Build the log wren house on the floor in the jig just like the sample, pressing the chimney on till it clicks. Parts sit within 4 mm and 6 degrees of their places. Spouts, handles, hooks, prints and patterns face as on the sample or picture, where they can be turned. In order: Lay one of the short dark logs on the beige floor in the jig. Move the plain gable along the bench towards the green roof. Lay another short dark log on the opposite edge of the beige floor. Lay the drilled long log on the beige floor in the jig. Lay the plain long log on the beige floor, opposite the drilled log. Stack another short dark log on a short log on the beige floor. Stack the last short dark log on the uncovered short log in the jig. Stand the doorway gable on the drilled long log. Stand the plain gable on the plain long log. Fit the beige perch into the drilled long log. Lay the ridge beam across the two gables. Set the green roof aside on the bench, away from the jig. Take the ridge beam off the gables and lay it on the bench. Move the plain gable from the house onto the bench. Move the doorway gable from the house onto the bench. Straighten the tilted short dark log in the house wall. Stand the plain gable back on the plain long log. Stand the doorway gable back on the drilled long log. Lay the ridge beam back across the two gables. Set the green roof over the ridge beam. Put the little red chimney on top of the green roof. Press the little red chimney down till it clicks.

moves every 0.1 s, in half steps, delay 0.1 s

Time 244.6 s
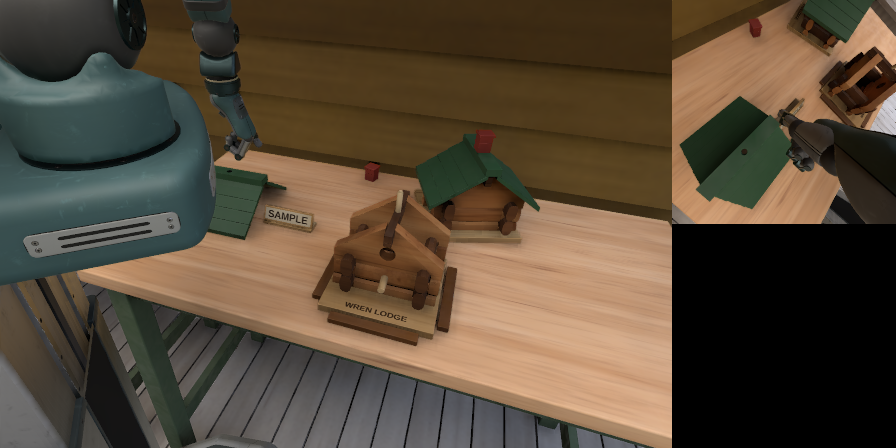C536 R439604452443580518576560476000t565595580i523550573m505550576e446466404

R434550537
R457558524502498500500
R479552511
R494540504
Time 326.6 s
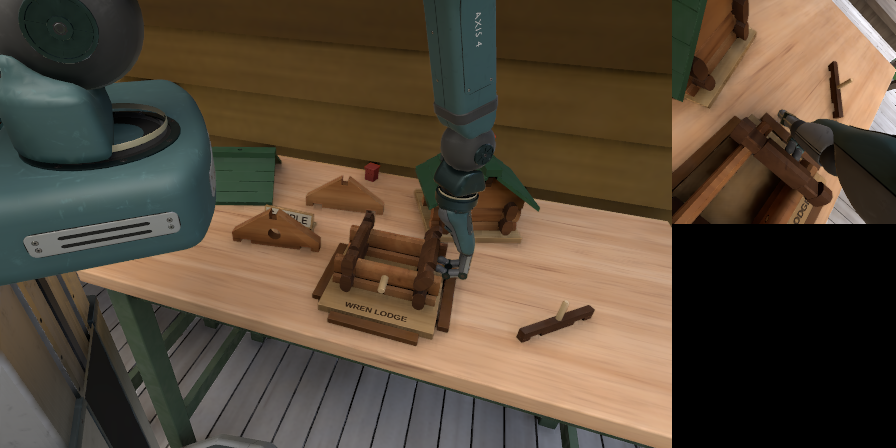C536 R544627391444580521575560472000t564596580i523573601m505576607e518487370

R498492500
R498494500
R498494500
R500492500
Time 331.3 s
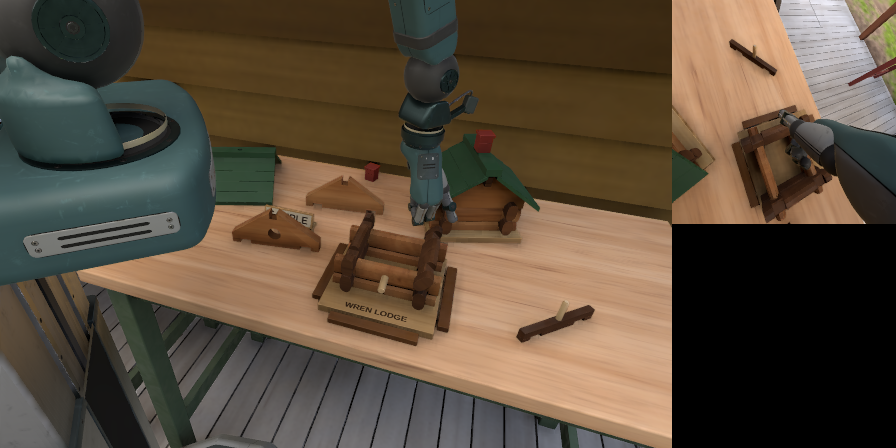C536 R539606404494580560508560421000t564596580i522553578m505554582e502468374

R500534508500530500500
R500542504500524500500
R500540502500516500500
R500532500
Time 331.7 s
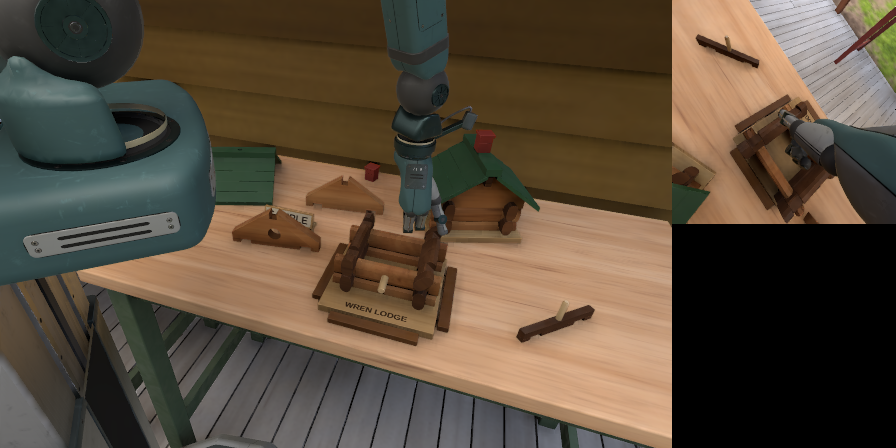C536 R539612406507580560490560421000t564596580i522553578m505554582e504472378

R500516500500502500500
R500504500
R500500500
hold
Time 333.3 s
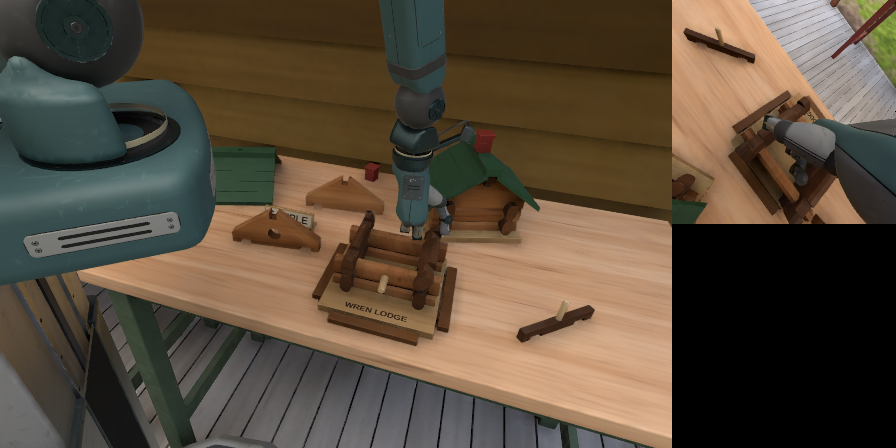C536 R539617406509580559488560421000t573574585i522553578m506534582e506476379

R506528498
R506534498
R504536498
R502534498
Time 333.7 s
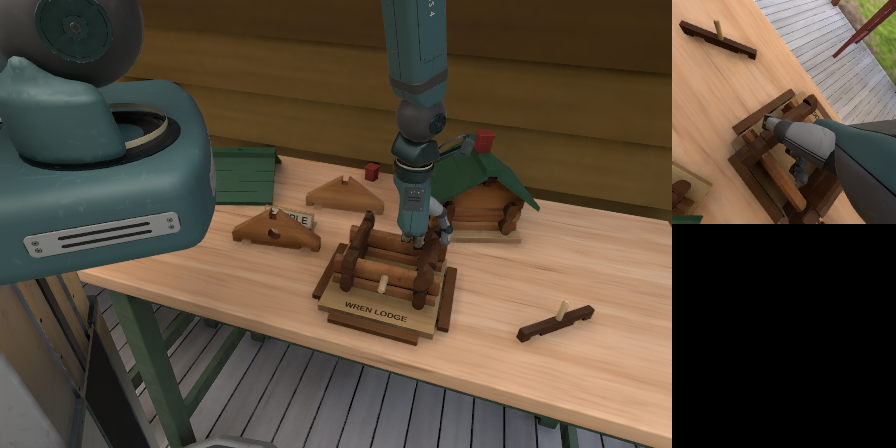C536 R541623406509580559487560421000t574574585i522553578m506534582e509480380

R500528498
R500522500
R500516500
R500514500t499501499
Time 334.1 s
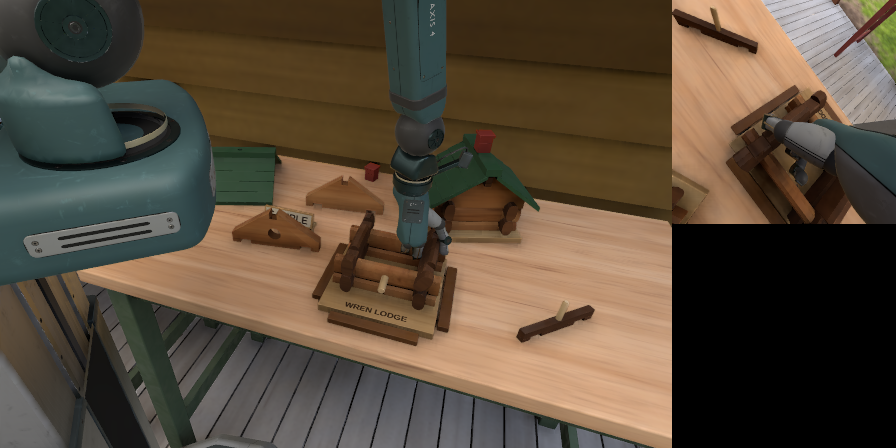C536 R541628406509580559487560421000t574574585i522553578m506534582e511485382

R502508498t498501499
R504504498t501498499
R504500498t500498499
R504500498t498501499
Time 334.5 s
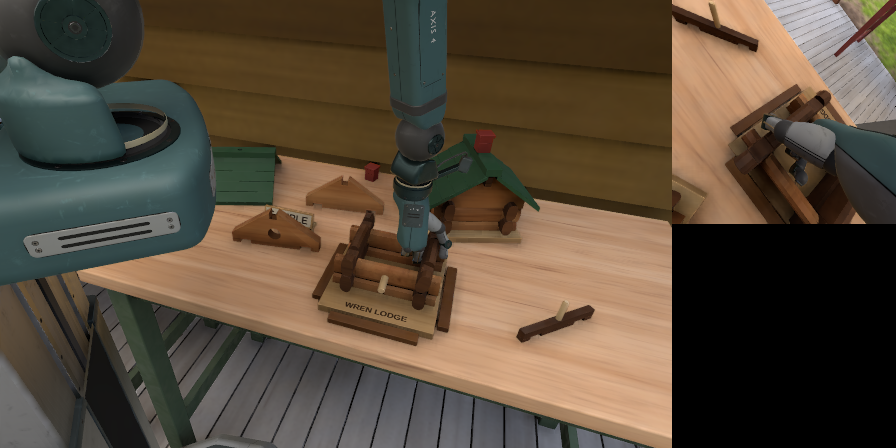C536 R541630405509580559487560421000t573573584i522553578m506534582e512487382

Rt497502500
R504500500t497502500
Rt499501500
Rt502500501
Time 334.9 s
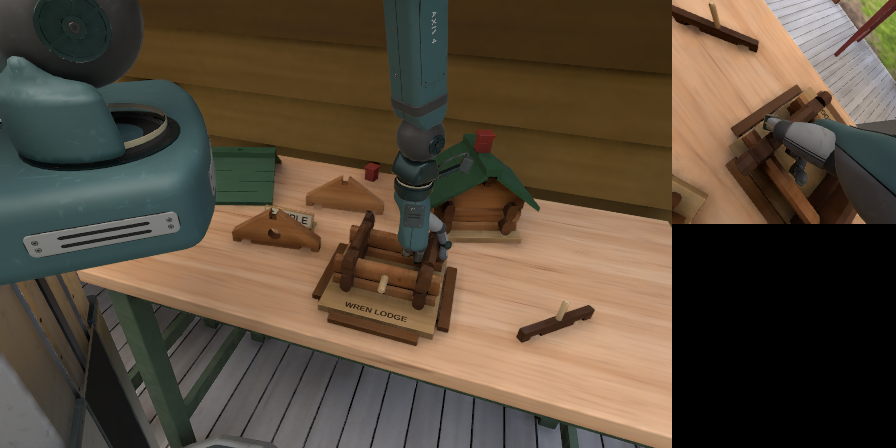C536 R542630405509580559487560421000t570575583i522553578m506534582e512487382

Rt503499501
Rt503499501
hold
Rt501500501
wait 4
R500498500
hold
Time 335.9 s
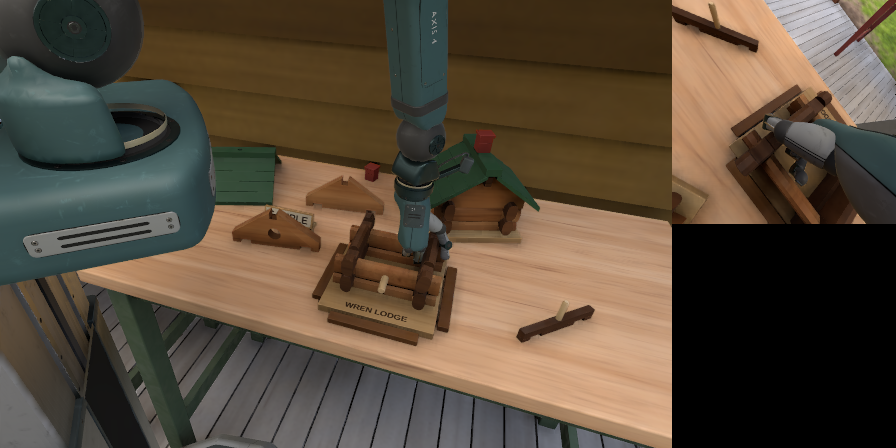C536 R542630405510580559487560421000t574574585i522553578m506534582e512487382

R500500500
hold
hold
hold
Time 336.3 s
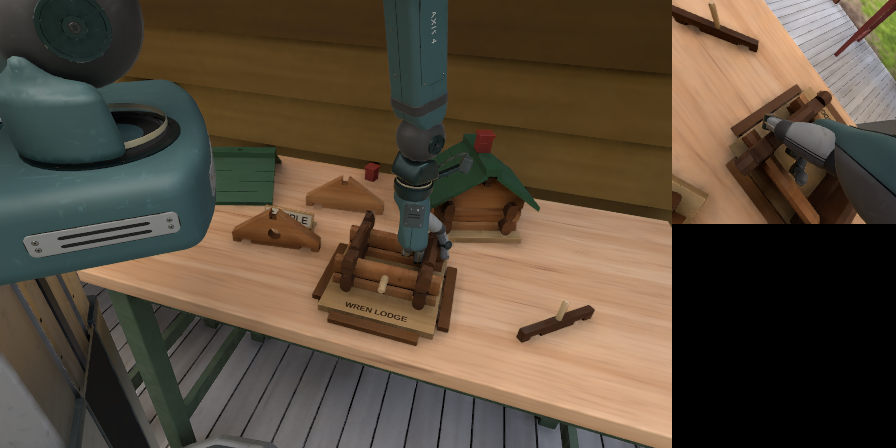C536 R541630405510580559487560421000t574574585i522553578m506534582e512487382

Rt487509495
hold
Rt489507496
Rt494503498
Rt497502497
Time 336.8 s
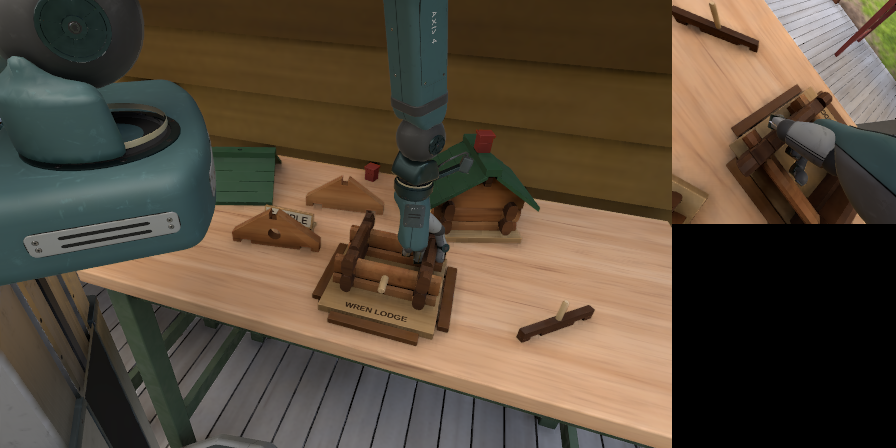C536 R542630405509580559487560421000t563582581i522553578m506534582e512487382

Rt499501497
Rt501499498
Rt502498498
Rt501498499
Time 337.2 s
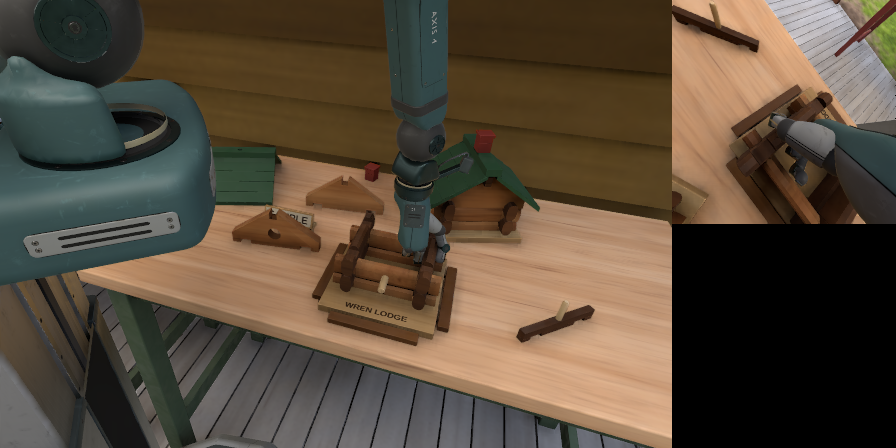C536 R542630405509580559488560421000t564582579i522553578m506534582e512487382

hold
Rt491507497
Rt483511494
Rt479512492
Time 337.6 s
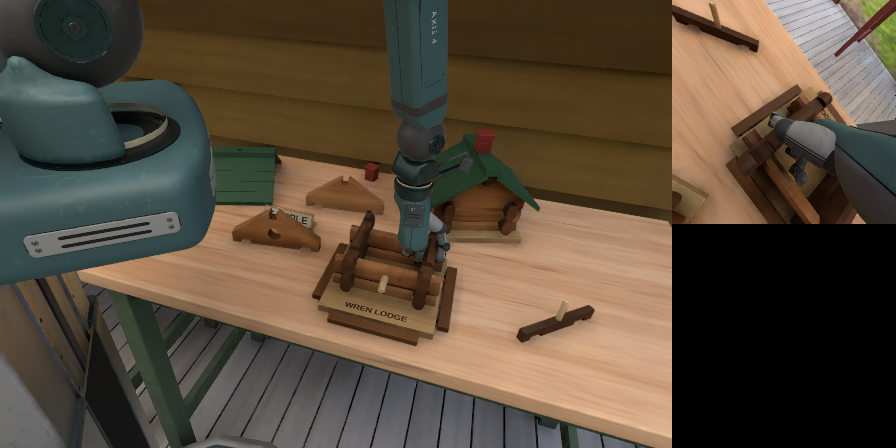C536 R542630405509580559487560421000t563582577i522553578m506534582e512487382

Rt481510492
Rt484507494
Rt488504497
Rt492500501
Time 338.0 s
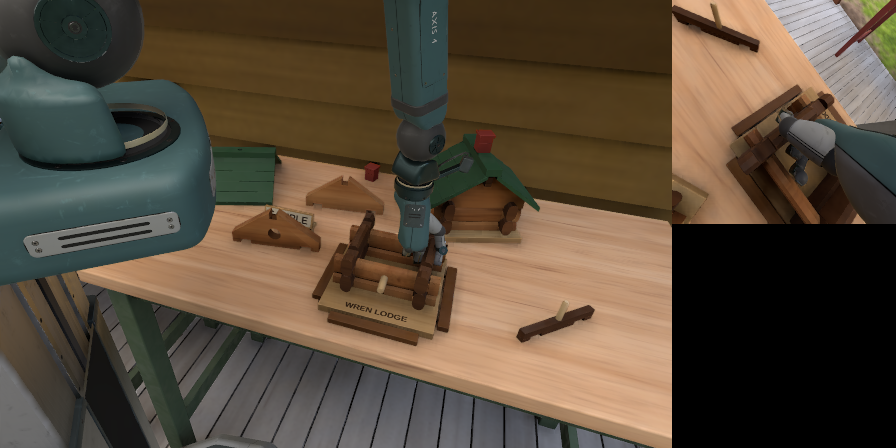C536 R542630405509580559488560421000t559591572i522553579m506534582e512487382

Rt495496504
hold
hold
R500500502
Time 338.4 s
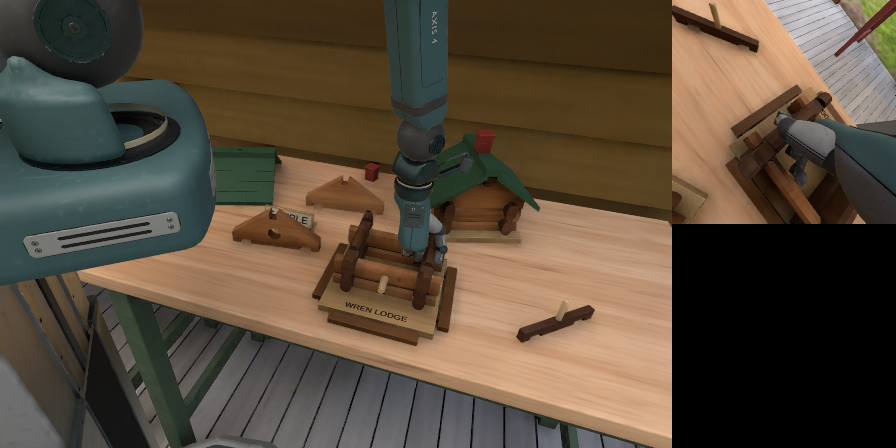C536 R542630405509580559487560421000t559586576i522552578m506534582e512487382

R498500502
R498500504500498500500
R496502504500496500500
hold
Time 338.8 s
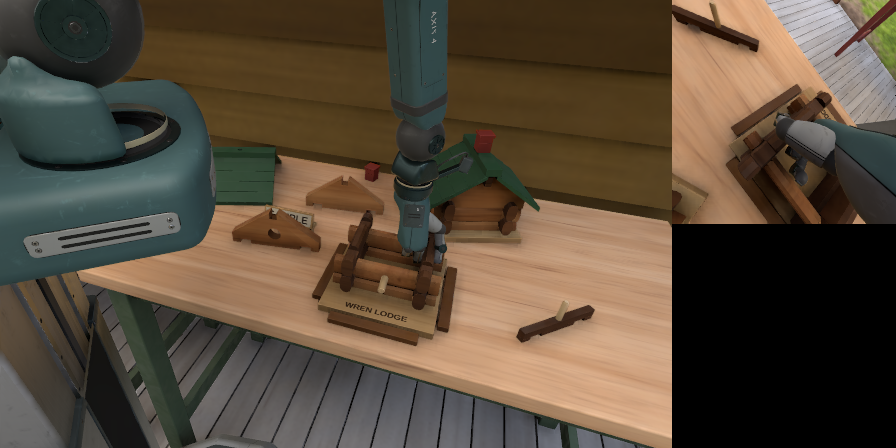C536 R541630406509580559488560421000t560585576i522552578m506534582e512487382

hold
R498502502500498500500
hold
R498500502
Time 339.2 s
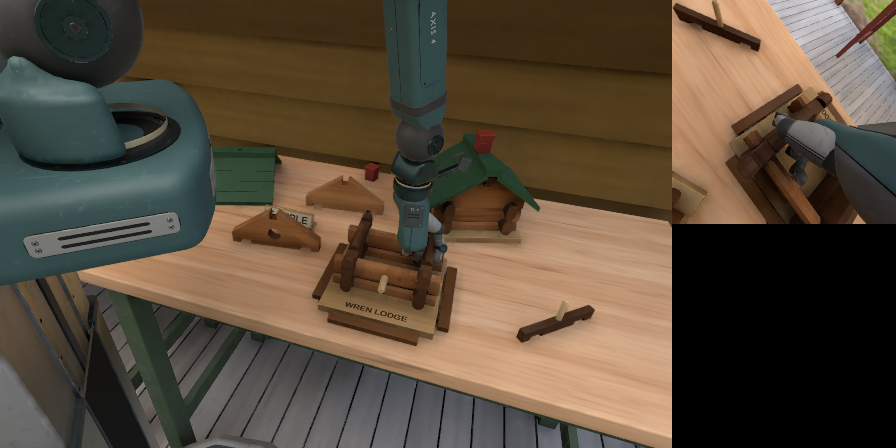C536 R541630406508580560489560421000t560585576i522552578m506534582e512487382

hold
hold
Rt510493507
Rt522478514
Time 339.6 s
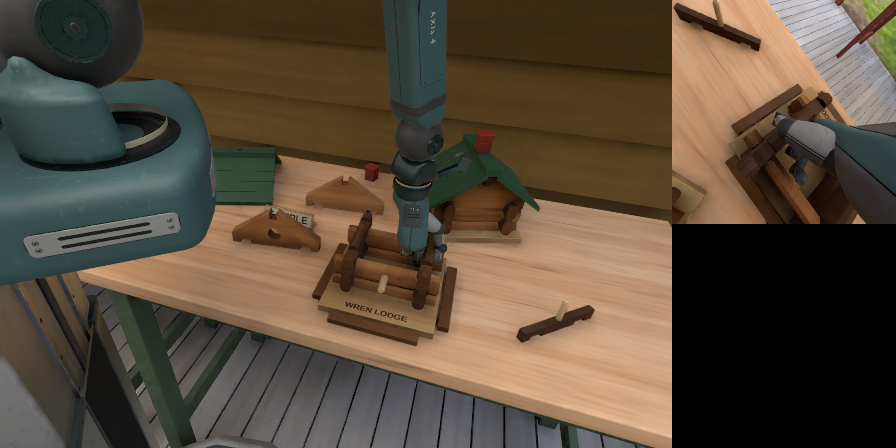C536 R541630406508580560489560421000t560585576i522553578m506534582e512487382

Rt526471512
Rt514484507i500499500
Rt498501501
Rt491510499
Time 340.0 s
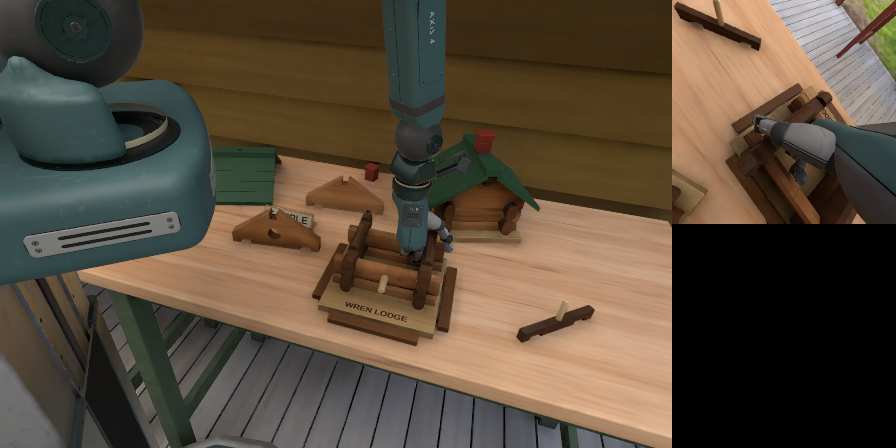C536 R541630406508580560489560421000t583563590i522552578m506534582e512487382

Rt491509498
hold
hold
R498484500
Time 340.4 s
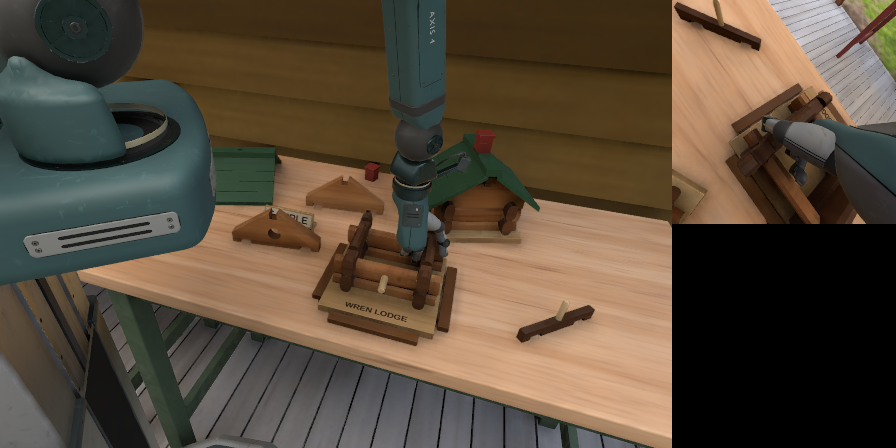C536 R541630406508580560489560421000t575571588i522552578m506534582e512487382

R496466502
R496454502t499501499
R496458500
R498474500t499501499
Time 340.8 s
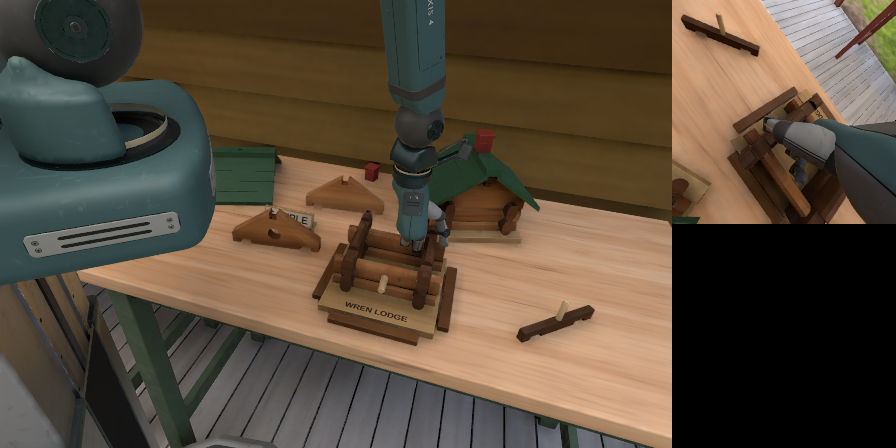C536 R540623406508580560489560421000t574572587i522552578m506534582e509482381

R500490500t500501499
hold
hold
R500490500t498508499i500505507m499510503
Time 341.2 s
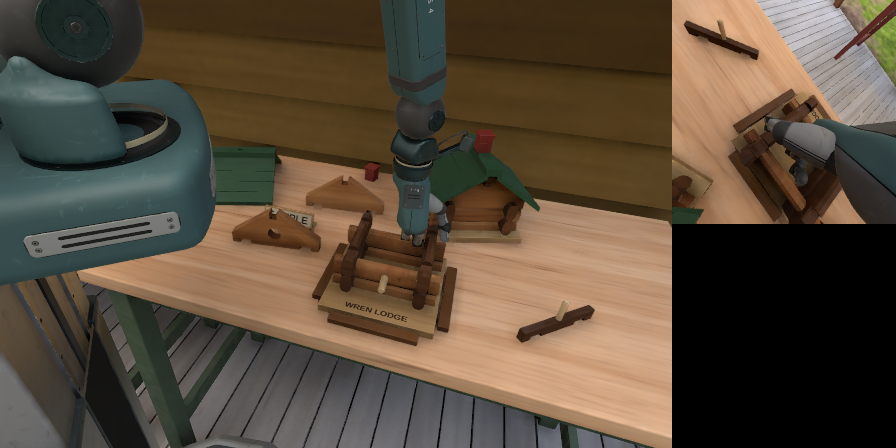C536 R540621406508580560489560421000t573573586i522552578m506534582e508479380

R500478500t492520495m499522507
R500460500
R498448502t494512495
R492446510500494500500t497505497m500506501
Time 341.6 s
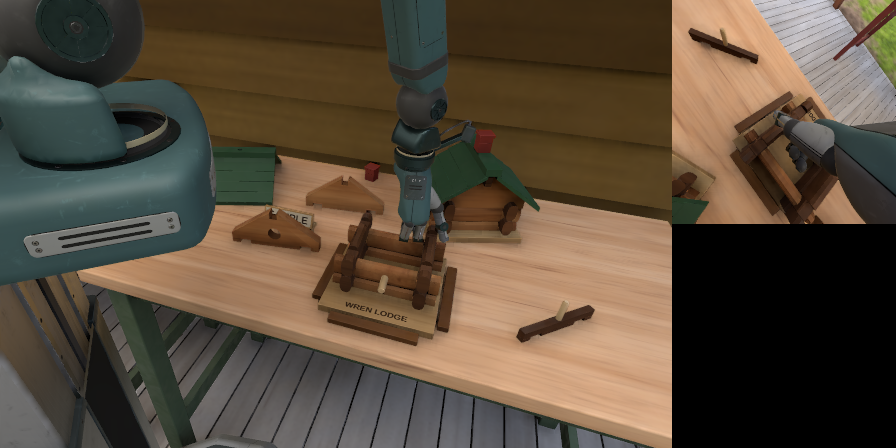C536 R540613406508580560489560421000t567592581i522557585m505555589e505474379

R481456519500486500500t498504498m500503501
R471470533500474500500
R462482542500466500500
R458490548500462500500
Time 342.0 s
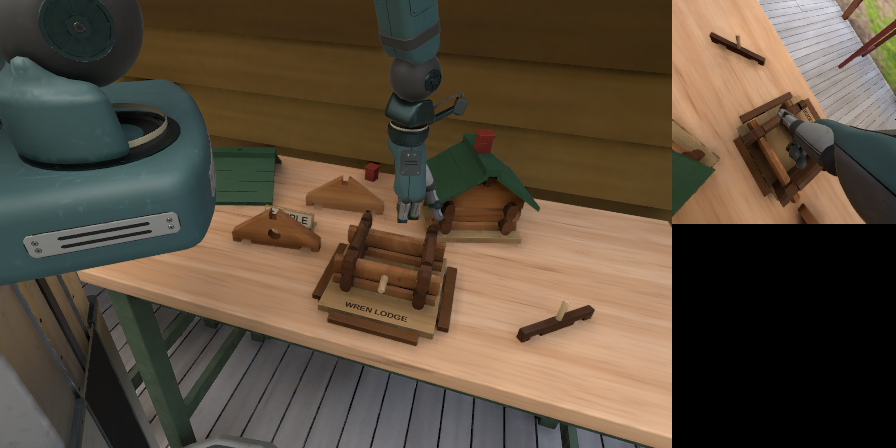C536 R535607411500580560500560420000t565596579i522557585m505558590e500469379

R456494550500460500500t499500500
R454494550500460500500
R456496550500460500500
R458496548500460500500
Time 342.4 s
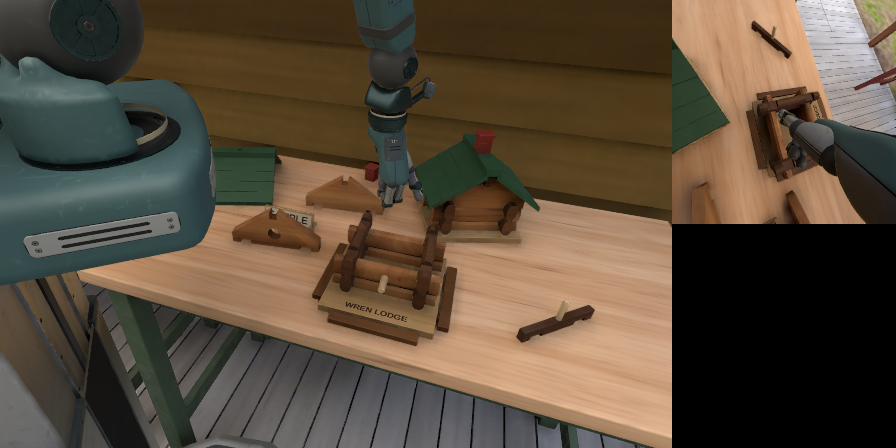C536 R524605423482580557525560424000t564596579i522557585m505558590e494468385

R458498546500460500500
R460498544500460500500
R460500544500460500500
R462502546500460500500
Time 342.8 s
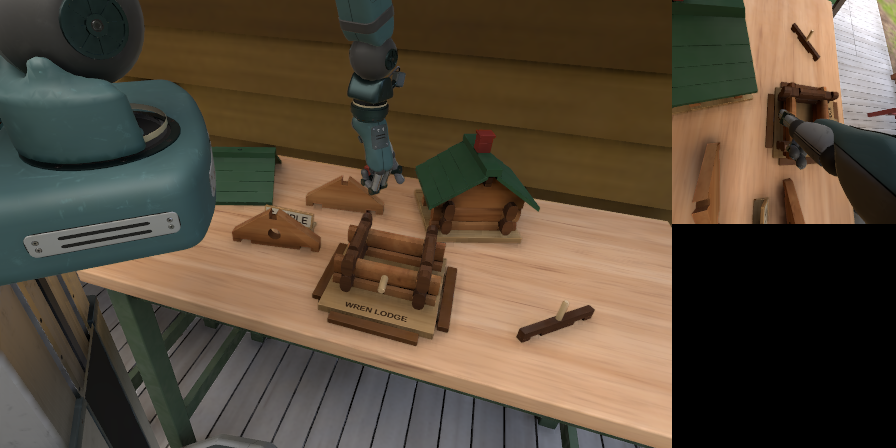C536 R516605431468580551543560433000t564596579i522557585m505558590e490468389

R464502546500462500500
R466506545500462500500
R466508543500460500500
R466508543500460500500
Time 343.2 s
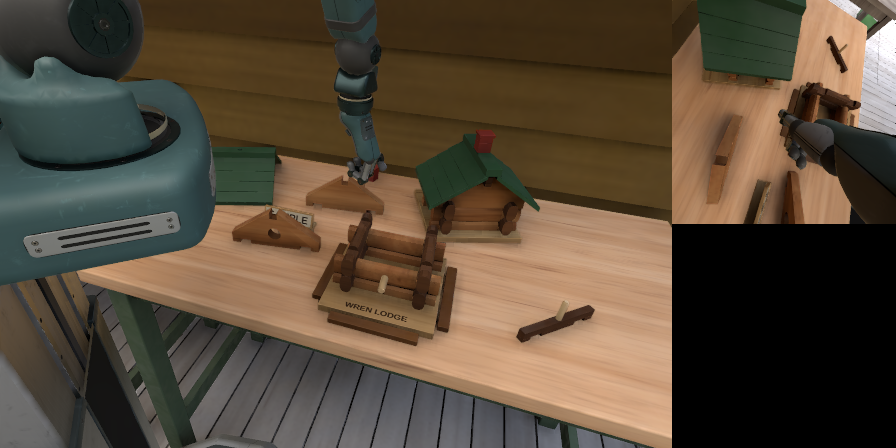C536 R508606440455580539560560447000t564596579i522557585m505558590e486470395

R470508545500460500500
R470510545500460500500
R472510543500462500500
R474514541500464500500
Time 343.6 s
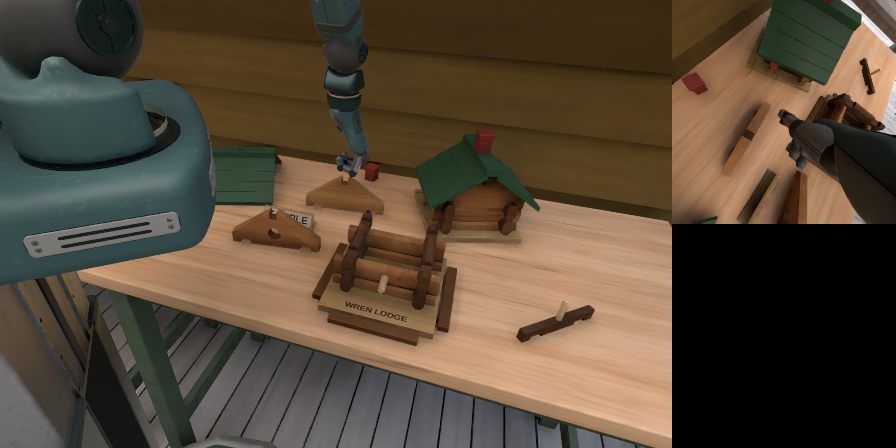C536 R500608450444580523574560469000t564596579i522557585m505558590e482475401

R478520537502466500500
R483536527502474500500
R489546518500484500500
R496546510
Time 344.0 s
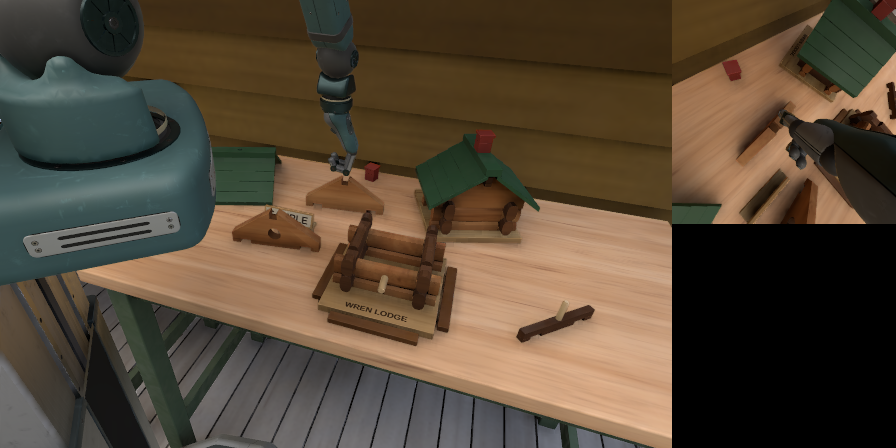C536 R497614455441580512578560483000t564596579i522557585m505558590e481480405

R500536504
R500520498
R500506498
hold
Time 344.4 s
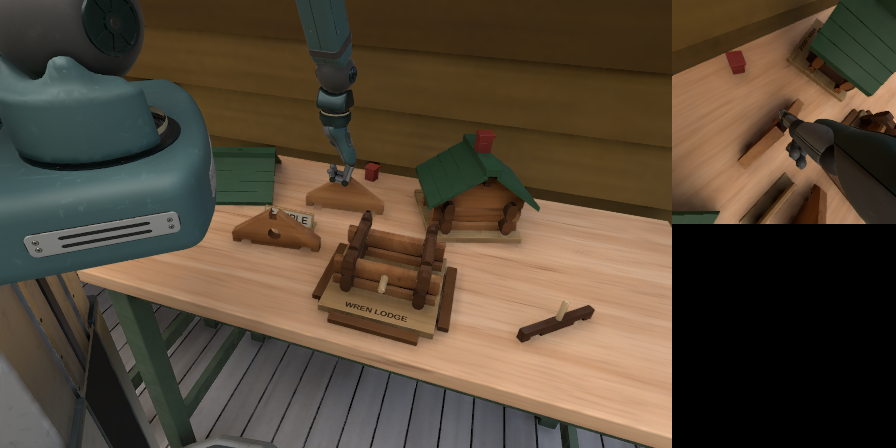C536 R496620456441580511578560484000t564596579i522557585m505558590e482486409

hold
Rt501491505
hold
Rt502491504
Rt505491501
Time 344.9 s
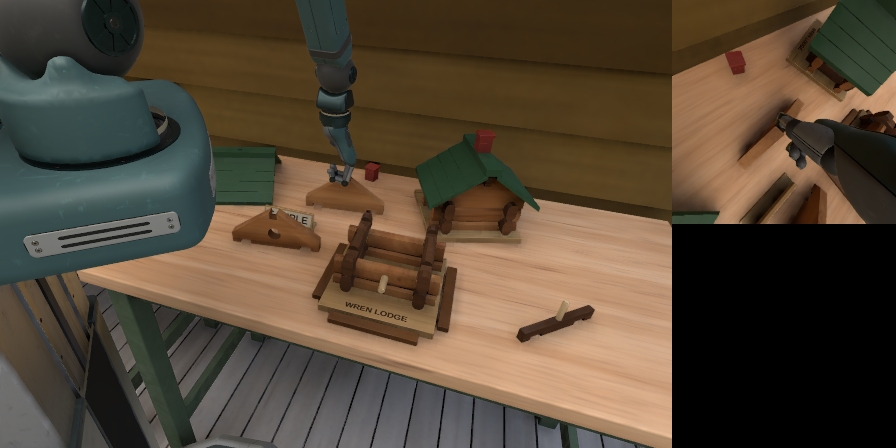C536 R496620456441580511578560484000t564589584i522557585m505558590e482486409

Rt505491500
Rt507490500
Rt506492501
hold
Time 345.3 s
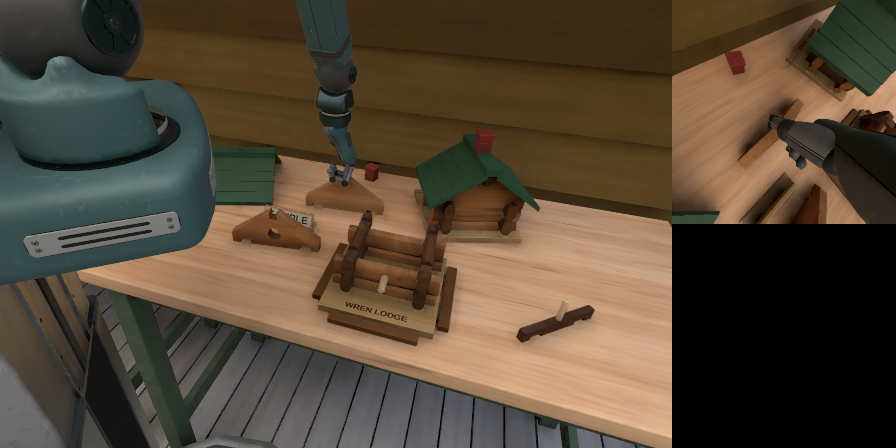C536 R496620456441580511578560484000t570579584i522557585m505558590e482486409

hold
R500510500
R502520500502498500500
R502538500
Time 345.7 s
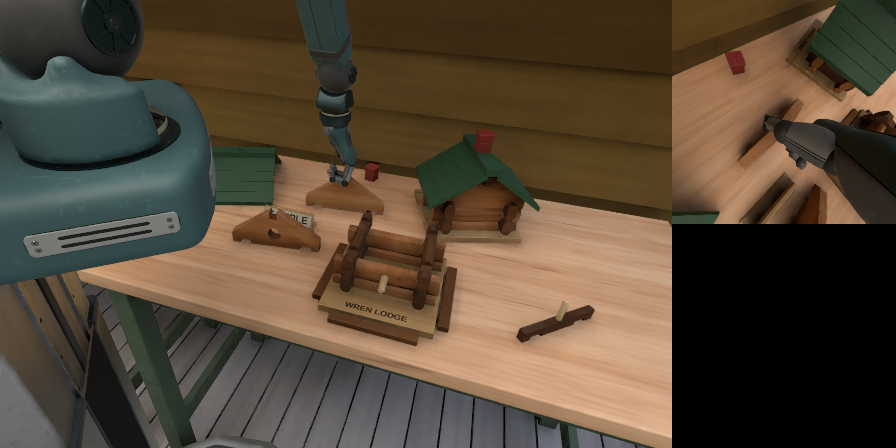C536 R496621456441580511578560484000t574574585i522557585m505558590e482488409

R502550500
R500552500500500500500
R500544504
R500530504
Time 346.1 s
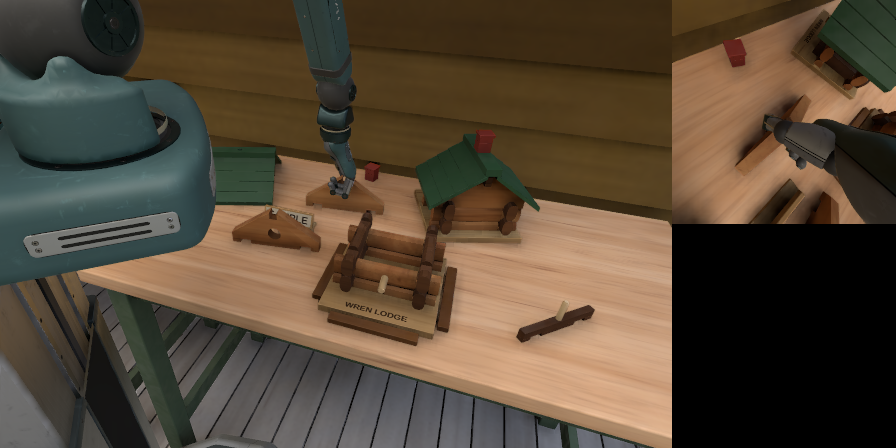C536 R497629456441580511578560485000t574574585i522557585m505558590e484494411

R500518502
hold
R500502500
hold
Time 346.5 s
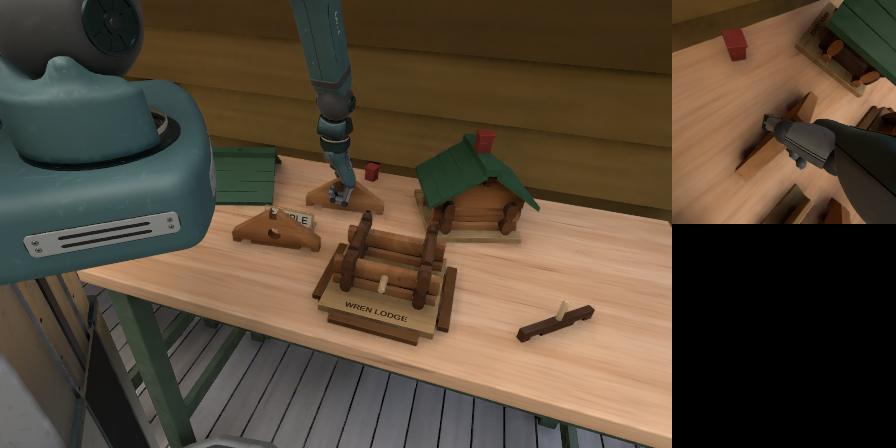C536 R497634457441580511579560485000t574574585i522557585m505558590e484498412

hold
Rt485511495
hold
hold
Rt493503497
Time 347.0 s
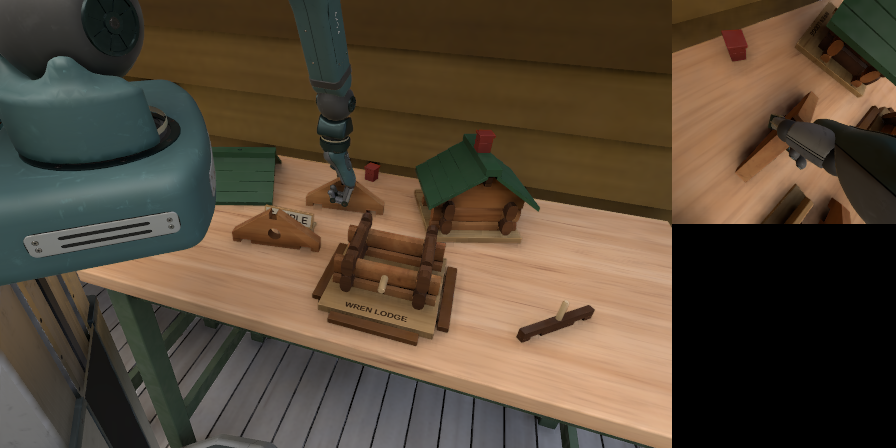C536 R497634457441580511579560485000t562583581i522557585m505558590e484498412

Rt499501497
Rt502499497
Rt504496498
Rt504495499
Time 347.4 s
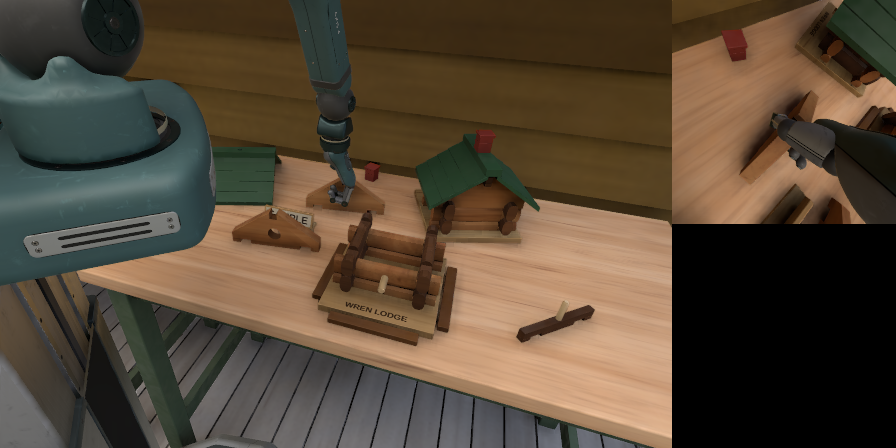C536 R497634457441580511579560485000t562583578i522557585m505558590e484498412

Rt495501498
Rt490505499
Rt490505500
Rt488507497
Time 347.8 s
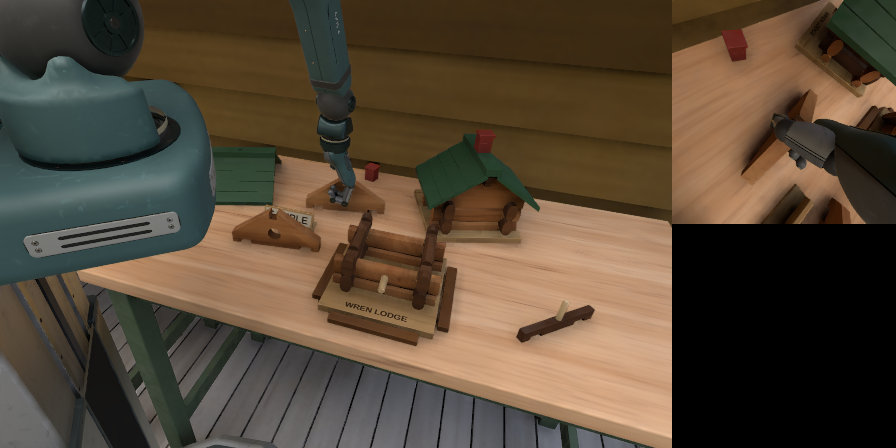C536 R497634457441580511579560485000t559583577i522557585m505558590e484498412

Rt484509492
Rt483510490
Rt484509491
Rt485507493
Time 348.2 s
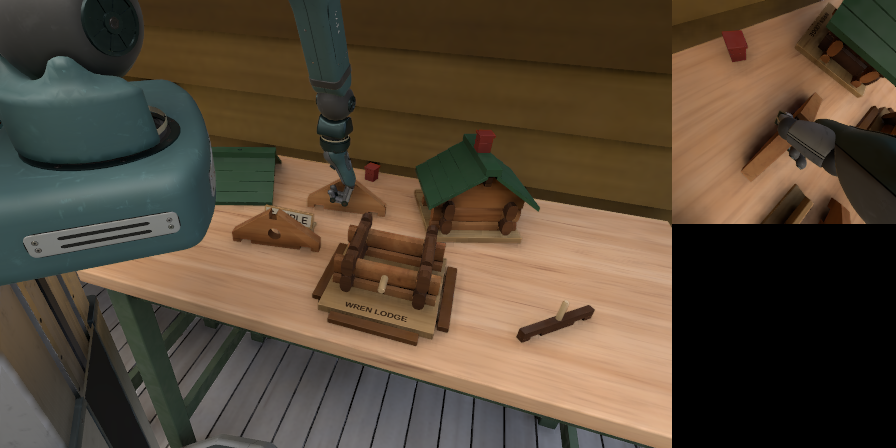C536 R497634457441580511579560486000t557589573i522558585m505558590e484498412

Rt487504496
hold
hold
R502492494
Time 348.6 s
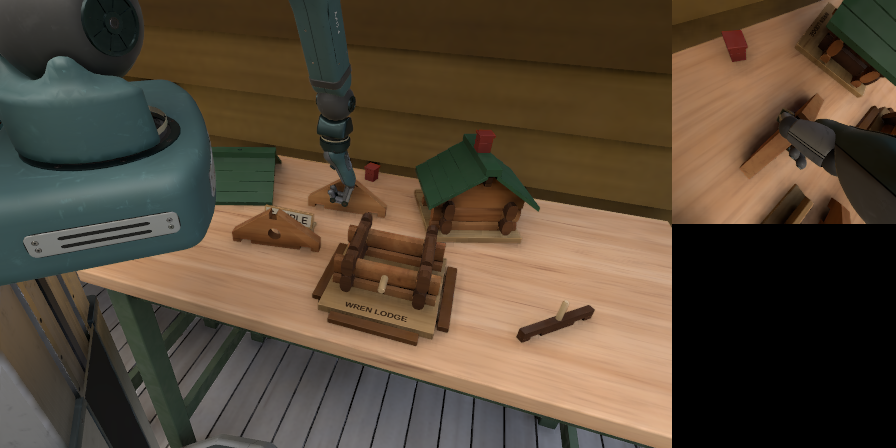C536 R497634457441580511579560486000t557591571i522558585m505558590e484498412

R507480486
R517462467
R526448445500502500500
R533440425
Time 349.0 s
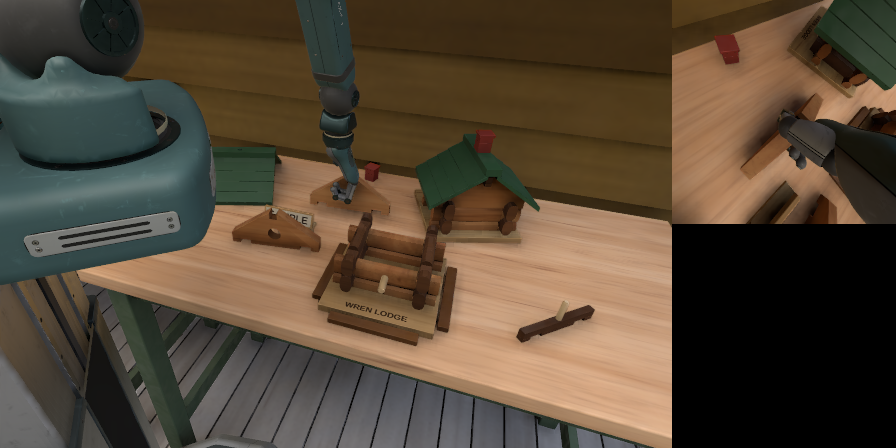C536 R500627450441580512579560485000t557591571i522558585m505558590e486490408

R538438414500504500500
R540440408
R542442408500504500500
R542446408
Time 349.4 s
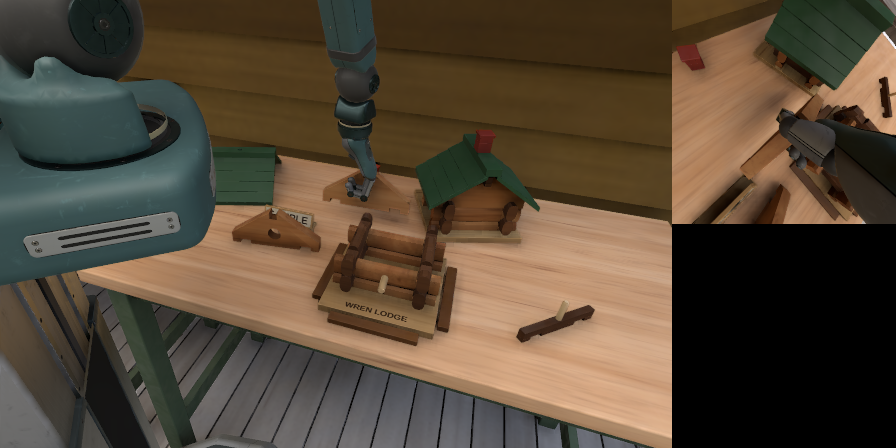C536 R508615432442580514578560483000t557591571i522558585m505558590e491476396

R542452408498502500500
R542470408498502502500
R540490412498504500500
R529504431500502500500
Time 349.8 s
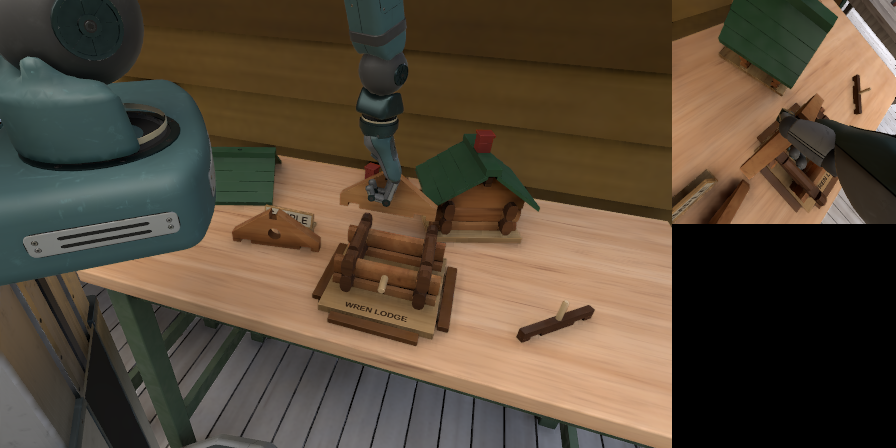C536 R515608415442580514578560481000t557591571i522558585m505558590e495469386

R520506455
R509504478500500500500
hold
hold
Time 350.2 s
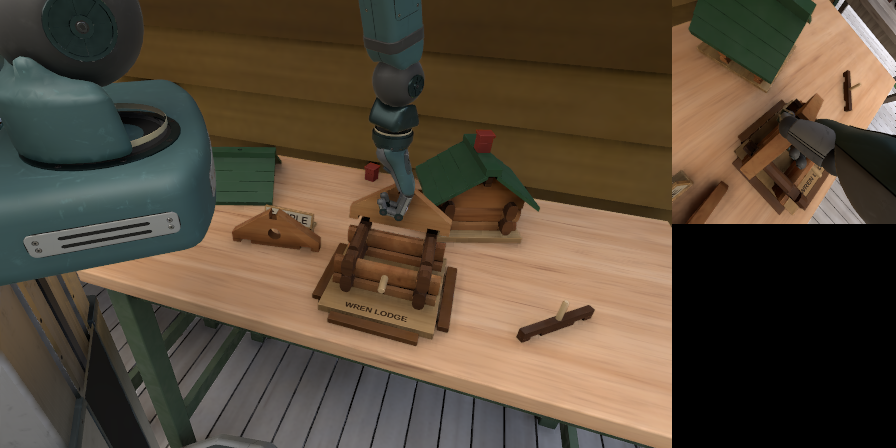C536 R519609407442580515578560481000t557591571i522558585m505558590e499468380

R500500500
hold
hold
hold
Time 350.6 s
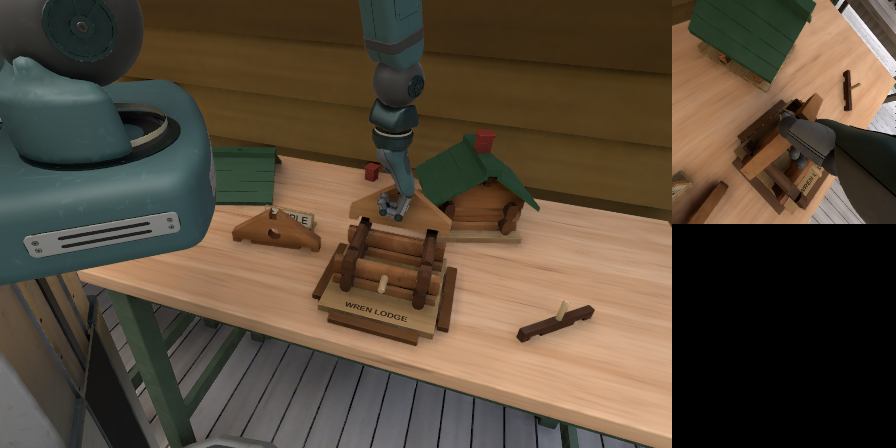C536 R519609407442580515578560481000t557590571i522558585m505558590e499468380

hold
hold
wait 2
R500510500
R500520500500498500500
